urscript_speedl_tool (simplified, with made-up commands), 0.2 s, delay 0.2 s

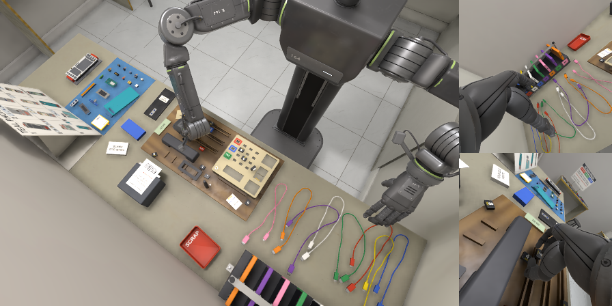R -210 876 413, 0 100 0, -75 0 66, 14, tips 14 21 90, 14 58 91, 6 37 62, -8 34 56, -18 32 50. L 347 609 106, 0 100 0, 58 0 81, 81, tips 13 10 103, 18 -89 104, 3 -90 105, -11 -90 102, -24 -88 86. Base. Camera 1738, -3 93 36, 100 3 0

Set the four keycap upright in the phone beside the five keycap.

right: speedl(in_tool([0.002, -0.001, 0.021, 0.00, 0.00, 0.00]), a=5)
right: rq_move(218)
right: set_thumb([0.000, 0.013, 0.001])
right: set_index([0.002, -0.015, 0.000])
right: set_middle([0.000, 0.000, 0.000])
right: set_ring([0.000, 0.000, 0.000])
right: set_little([0.000, 0.000, 0.000])
left: speedl(in_tool([0.000, 0.000, 0.000, 0.00, 0.00, 0.00]), a=5)
left: rq_move(0)
left: set_thumb([0.000, 0.000, 0.000])
left: set_index([0.000, 0.000, 0.000])
left: set_middle([0.000, 0.000, 0.000])
left: set_ring([0.000, 0.000, 0.000])
left: set_little([0.000, 0.000, 0.000])
set_base([0.000, 0.000, 0.00])
